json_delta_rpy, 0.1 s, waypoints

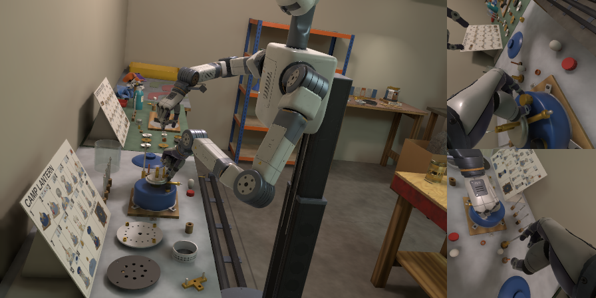R 443 -217 1063, 0 0 -100, 71 70 0, 27, tips 15 18 124, 15 77 126, 6 44 74, -10 40 66, -22 39 60. L 431 -40 921, 36 5 -93, -13 99 1, 11, tips 16 -28 124, 15 -63 125, 7 -45 63, -11 -43 56, -22 -42 51. Base. Camera 513 1326 1538, -19 -92 -33, -98 14 15

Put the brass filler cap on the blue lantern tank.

{"right": {"position": {"x": 0.4, "y": 0.6, "z": -0.4}, "rotation": {"roll": 0.1, "pitch": 0.0, "yaw": -0.5}, "thumb": {"thumb_x": 0.1, "thumb_y": -0.1, "thumb_z": 0.0}, "index": {"index_x": 0.1, "index_y": 0.1, "index_z": -0.8}, "middle": {"middle_x": -0.1, "middle_y": 0.1, "middle_z": -0.5}, "ring": {"ring_x": -0.1, "ring_y": 0.3, "ring_z": 0.0}, "little": {"little_x": 0.1, "little_y": -0.3, "little_z": 0.0}}, "left": {"position": {"x": 0.2, "y": 0.3, "z": -1.1}, "rotation": {"roll": 0.5, "pitch": 0.1, "yaw": 5.4}, "thumb": {"thumb_x": 0.0, "thumb_y": 1.6, "thumb_z": 0.0}, "index": {"index_x": 0.1, "index_y": -0.6, "index_z": 0.0}, "middle": {"middle_x": 0.0, "middle_y": 0.0, "middle_z": -0.1}, "ring": {"ring_x": 0.7, "ring_y": 0.4, "ring_z": 0.4}, "little": {"little_x": 0.4, "little_y": 0.0, "little_z": 0.0}}, "base": {"forward": 0.0, "left": 0.3, "turn_left": 0.0}}
